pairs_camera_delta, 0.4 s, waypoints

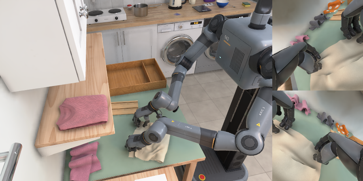R 31 200 1105, 1 81 59, -98 -10 16, 15, tips 17 33 122, 25 64 124, 6 65 123, -14 63 121. L 0 299 990, 5 72 70, 98 11 -18, 14, tips 18 -34 122, 25 -65 124, 6 -64 123, -13 -40 65. Base. Camera 1699, -5 -77 -64

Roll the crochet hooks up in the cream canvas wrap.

R: position x=-1 y=+4 z=+4 rotation rx=+0.2 ry=+0.1 rz=-0.1 grip=-15 thumb thumb_x=+1 thumb_y=+18 thumb_z=-6 index index_x=-1 index_y=-10 index_z=-3 middle middle_x=+0 middle_y=-5 middle_z=-1 ring ring_x=+0 ring_y=-2 ring_z=+0 | L: position x=-1 y=+4 z=+3 rotation rx=+0.1 ry=+0.1 rz=-0.2 grip=-14 thumb thumb_x=+1 thumb_y=-14 thumb_z=-4 index index_x=+0 index_y=+9 index_z=-2 middle middle_x=+0 middle_y=+8 middle_z=-1 ring ring_x=+0 ring_y=+0 ring_z=-4 | base forward=+0 left=+0 turn_left=+0.0
